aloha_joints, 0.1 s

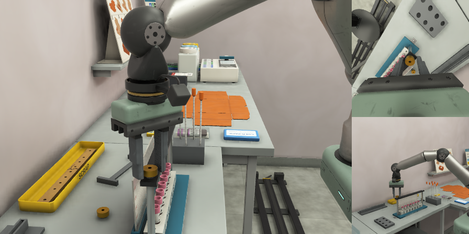R joints -39 38 -8 73 5 69 76, 550 343 179, 0 0 -100, 71 71 0, 35. Torso joints 533. Camera 451 895 442, 9 -95 -30, -100 -9 0
[-0.674, 0.671, -0.134, 1.277, 0.087, 1.197, 1.321, 0.32, 0.533]

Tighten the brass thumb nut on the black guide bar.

[-0.613, 0.668, -0.032, 1.278, 0.021, 1.194, 0.906, 0.32, 0.533]
